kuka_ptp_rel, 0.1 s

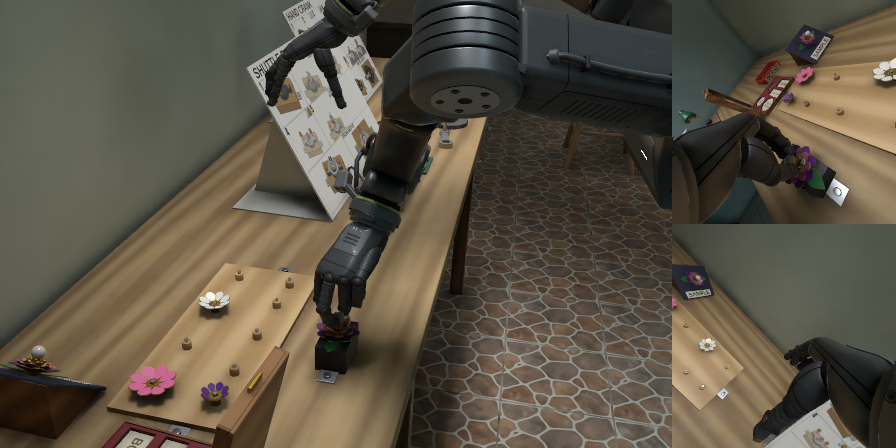R joints 119 26 -112 100 77 -67 78, 566 -57 270, 0 0 -100, 100 0 0, 81, tips 13 -10 103, 18 89 104, 3 90 105, -11 90 102, -24 88 86. L joints 108 22 -135 110 71 -80 151, 485 169 69, 0 -1 -100, -50 -87 0, 11, tips 12 -29 104, 20 -49 105, 5 -55 105, -8 -34 55, -18 -33 50. Torso joints 705. Base. Camera 375 938 582, 13 -88 -45, -99 -15 1

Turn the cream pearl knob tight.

R: PTP_REL {A1 -0.01, A2 -0.05, A3 0.01, A4 -0.04, A5 0.01, A6 -0.01, A7 0.00}
L: PTP_REL {A1 0.52, A2 -0.55, A3 -0.73, A4 0.02, A5 0.45, A6 0.73, A7 0.28}
L: GRIP(8.4)
L: SET_thumb({thumb_x 0.0, thumb_y -3.4, thumb_z -0.8})
L: SET_middle({middle_x 0.1, middle_y 1.8, middle_z 0.0})
